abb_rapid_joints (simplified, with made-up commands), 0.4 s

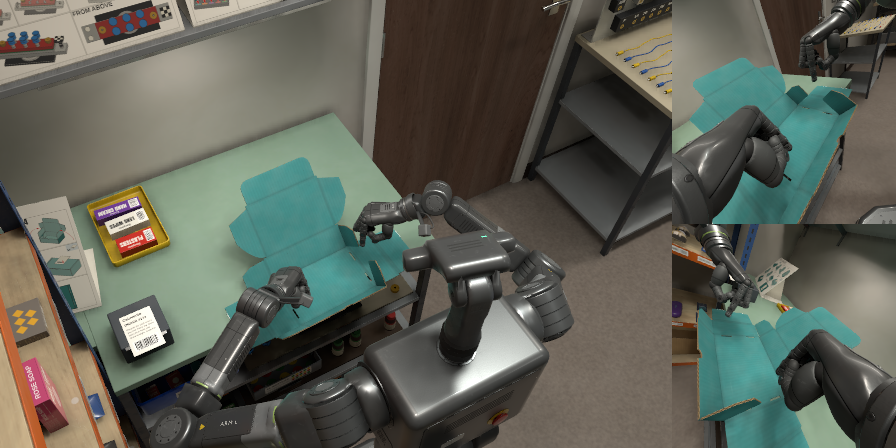R joints 33 37 -28 104 77 -63 -19, 472 -106 986, 4 37 -93, 57 75 33, 0, tips 21 44 80, 17 48 124, 6 44 74, -10 40 66, -22 39 59. L joints 40 52 -54 119 61 -45 29, 414 84 963, -5 -42 -91, -83 52 -20, 0, tips 21 -44 80, 17 -48 125, 6 -43 74, -10 -40 66, -22 -39 60. Torso joints 359. Base. Camera -396 459 2360, 54 -30 -78, -47 -88 2
T_ROB_R: MoveAbsJ [33.2,36.7,-28.4,103.7,77.4,-62.6,-18.6], v10, fine, tool0;
T_ROB_R: g_MoveTo 0.0;
T_ROB_R: Set_thumb [21.5,44.2,80.2];
T_ROB_R: Set_index [17.2,47.7,124.5];
T_ROB_R: Set_middle [6.4,44.0,74.1];
T_ROB_R: Set_ring [-10.1,40.3,66.3];
T_ROB_R: Set_little [-22.2,39.2,59.5];
T_ROB_L: MoveAbsJ [40.1,51.6,-53.7,119.0,60.5,-45.0,29.2], v10, fine, tool0;
T_ROB_L: g_MoveTo 0.0;
T_ROB_L: Set_thumb [21.0,-43.9,80.3];
T_ROB_L: Set_index [17.1,-48.0,124.6];
T_ROB_L: Set_middle [6.3,-43.1,74.2];
T_ROB_L: Set_ring [-10.0,-39.8,65.8];
T_ROB_L: Set_little [-22.0,-38.5,59.8];
Set_torso [359.0];
Set_base [0.0,0.0,0.0];

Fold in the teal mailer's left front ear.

T_ROB_R: MoveAbsJ [36.1,33.5,-32.3,102.0,75.8,-64.1,-22.5], v80, fine, tool0;
T_ROB_R: Set_thumb [21.4,44.3,80.3];
T_ROB_R: Set_index [16.7,48.4,124.9];
T_ROB_R: Set_middle [6.3,43.5,74.8];
T_ROB_R: Set_ring [-9.8,40.2,66.8];
T_ROB_R: Set_little [-22.3,39.2,59.5];
T_ROB_L: MoveAbsJ [36.1,54.8,-51.5,123.4,56.7,-45.1,38.1], v60, fine, tool0;
T_ROB_L: Set_thumb [21.7,-43.8,80.0];
T_ROB_L: Set_index [16.7,-48.5,124.4];
T_ROB_L: Set_middle [6.1,-42.9,74.8];
T_ROB_L: Set_ring [-10.0,-39.8,65.7];
T_ROB_L: Set_little [-22.0,-38.6,59.7];
